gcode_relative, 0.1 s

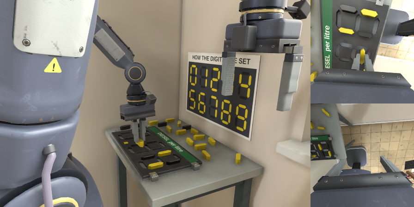R 422 -170 278, 0 0 -100, 0 -100 0, 110. L 368 229 52, 2 -9 -100, -100 -7 -1, 13. Base. Camera 102 -439 360, 42 87 -25, 90 -44 0

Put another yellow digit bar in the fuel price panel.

T2 G91 G1 X-7.1 Y3.3 Z-3.0 A-0.1 B0.1 C-1.3 S0.0
